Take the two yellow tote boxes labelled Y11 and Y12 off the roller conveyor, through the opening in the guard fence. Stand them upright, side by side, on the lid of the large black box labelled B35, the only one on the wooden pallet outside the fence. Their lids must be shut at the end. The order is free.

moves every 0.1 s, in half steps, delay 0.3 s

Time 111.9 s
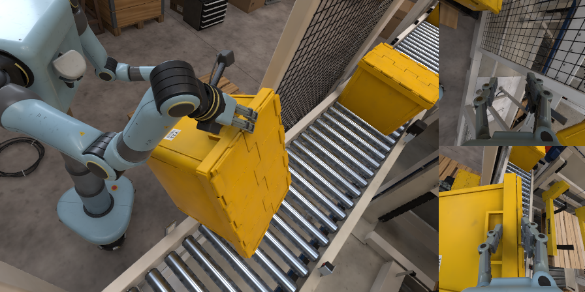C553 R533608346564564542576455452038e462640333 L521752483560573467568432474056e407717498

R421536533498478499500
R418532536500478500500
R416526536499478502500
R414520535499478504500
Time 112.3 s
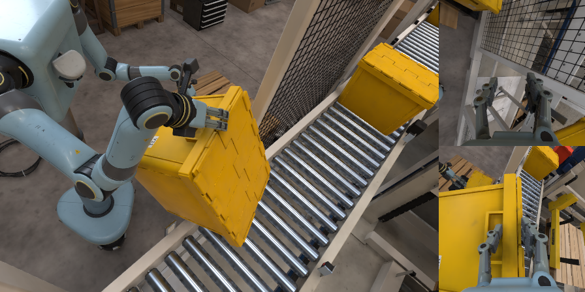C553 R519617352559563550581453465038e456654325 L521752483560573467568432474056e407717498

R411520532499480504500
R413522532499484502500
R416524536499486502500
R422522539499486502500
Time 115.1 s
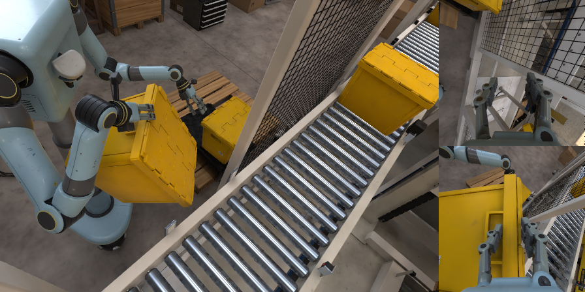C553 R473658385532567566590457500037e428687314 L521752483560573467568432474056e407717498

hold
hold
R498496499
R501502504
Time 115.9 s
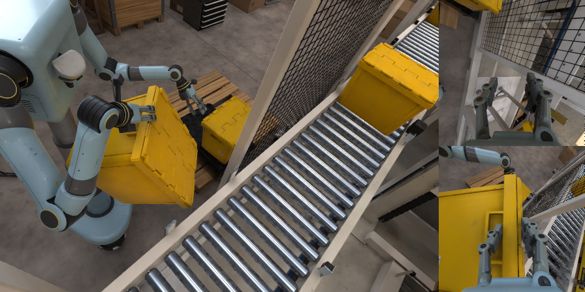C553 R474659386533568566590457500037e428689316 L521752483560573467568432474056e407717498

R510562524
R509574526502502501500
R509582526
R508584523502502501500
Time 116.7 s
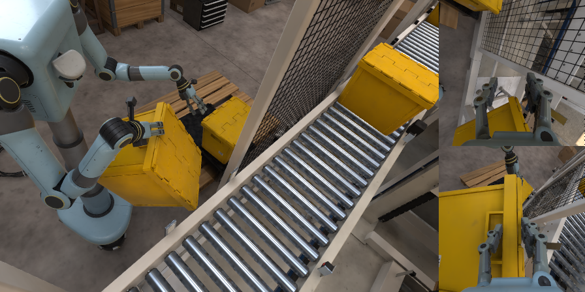C553 R479689395535567566589455499037e413712339 L521752483560573467568432474056e407718498

R503584520
R503584520502504501500
R503584520502504501500
R503584518502504501500
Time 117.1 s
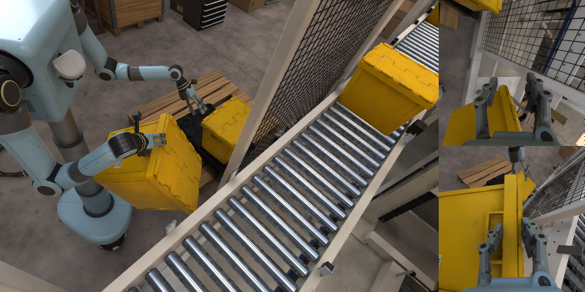C553 R481710399536567565589455497037e399720352 L521752483560573467568432474056e407717498

R505582518502504501500
R507582519502506501500
R509582519502506501500
R511582518502506499500 L495504494498500501500
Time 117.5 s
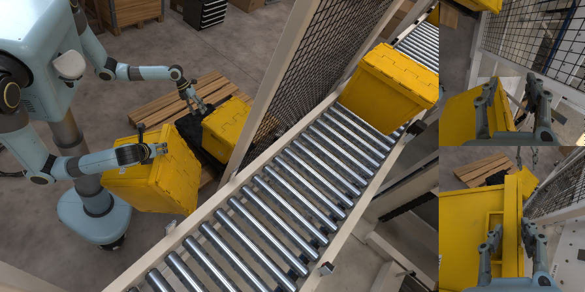C553 R483730403537567564589456495037e388722363 L521752483560573467568432474056e407717498

R513580519501508498500 L491516483494502507500
R518578518500508500500 L484530464490506512500
R523576520502508501500 L477540445487508517500
R530576519502508499500 L471548431483510522500
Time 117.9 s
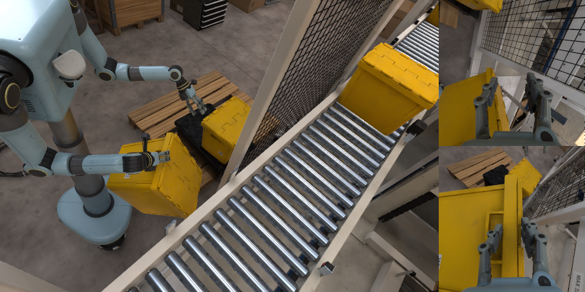C553 R486751407540567563589456491037e384722370 L521753482560573466569432475056e407718498

R535572517502508499500 L468548424482510524500
R537564515501508498500 L465544421480512523500
R538552513501508498500 L461538422481512521500
R536538511501508498500 L456530422481512521500
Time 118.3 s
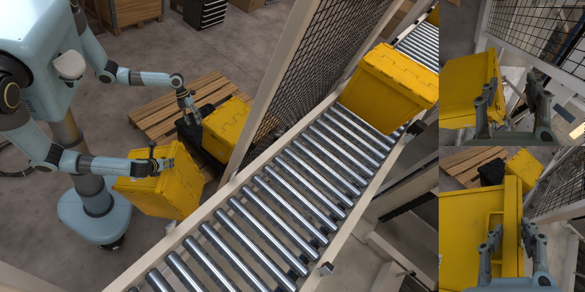C553 R492771412543567560589456486037e386722375 L516762470547576455576440477056e408717493

R535524508502506501500 L453522421480514523500
R529514507502506501500 L459522421482514520500
R524508505 L479536425486508512500
R518502503501504498500 L495546432491504508500
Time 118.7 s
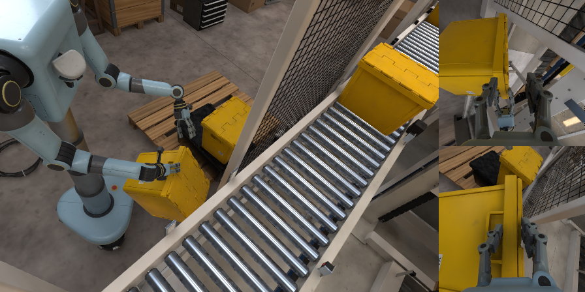C553 R500784415546567558588456481037e396721377 L508770453530575441584450478056e411717486

R512496502 L506544445
R508492500 L508538459
L506528473503498497500
L503518482
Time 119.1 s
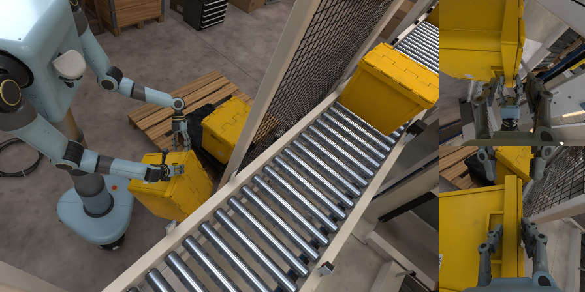C553 R505788416548568556587456479037e403719378 L504779437519572433587455477056e416714479

R497490497 L500508494502500499500
hold
hold
hold
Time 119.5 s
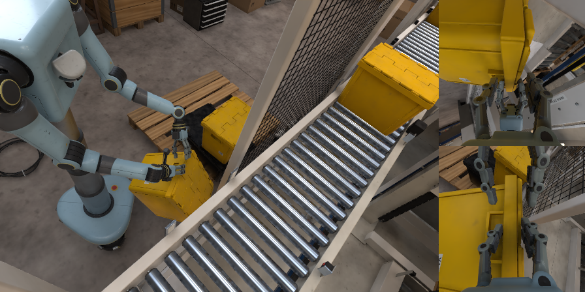C553 R506788416548568556587456479037e404719378 L506784431520572434586455477056e421711476

hold
hold
R497490497501500498500 L496496501
hold
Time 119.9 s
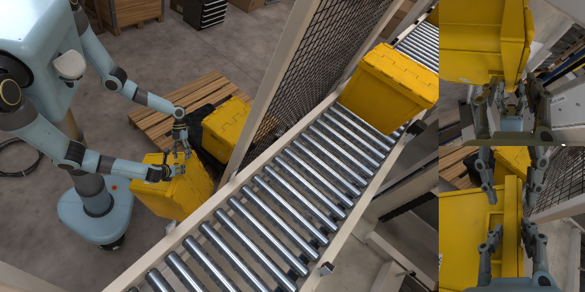C553 R506788416548567556587456479037e404719377 L506785431520572434586455477056e421711476

hold
hold
hold
L504506495500500500496
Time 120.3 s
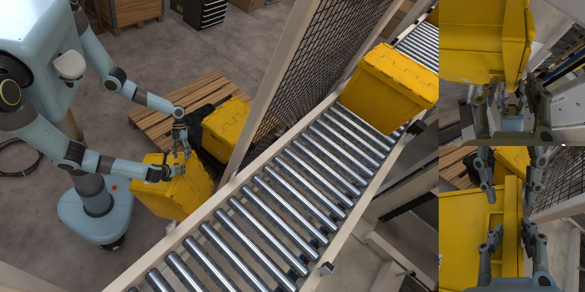C553 R506788416548567556587456479037e404719377 L505784431520573434586455477056e421711476

L509516492500500500494
L510520495
L509516498
L504510499
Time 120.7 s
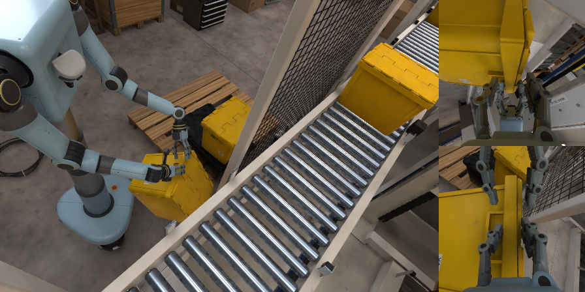C553 R506788416548568556587456479037e404719377 L506785431520572434586455477050e422711476

L500506500
hold
L499498502
L499498502501500498460
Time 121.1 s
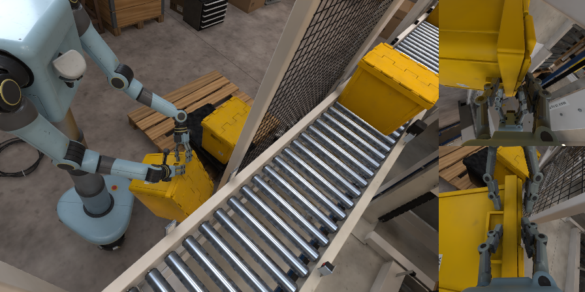C553 R506788416548568556587456479037e404719377 L508789430520572434586455477050e428707476

L498498501501500498460
L496498499500500500460
L498498499500500500460
hold
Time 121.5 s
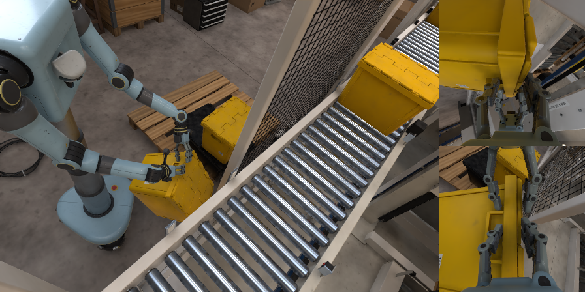C553 R506788416548567556587456479037e404719377 L508789430520573434586455477045e429706476

hold
hold
hold
hold
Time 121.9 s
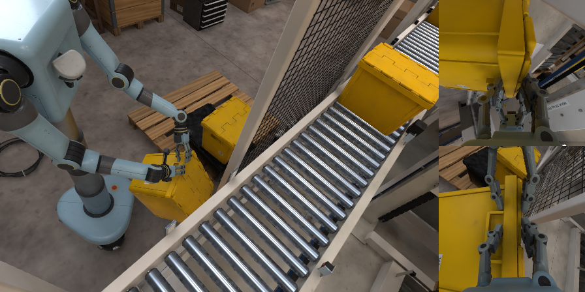C553 R506788416548567556587456479037e404719377 L508789430520573434586455476038e429706476

R498492501503500497500 L498498501
R499494504505500497500 L498498506502498499500
R500494508507500498500 L500496508504498499500
R500494508507502498500 L499496510504500499500
R499496510507502496500 L501496511504500499500
R500498513507502496500 L500496515507498498500
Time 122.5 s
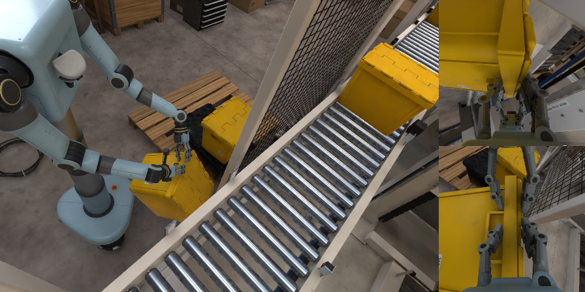C553 R506789417548566557587455479037e405719377 L508789431521573435586454476038e428707476

R499498516509500497500 L501494517507498498500
R499498516509500497500 L501494517507500498500
R499500516511500497500 L501496517509500498500
R501502517511500497500 L501494517509498498500
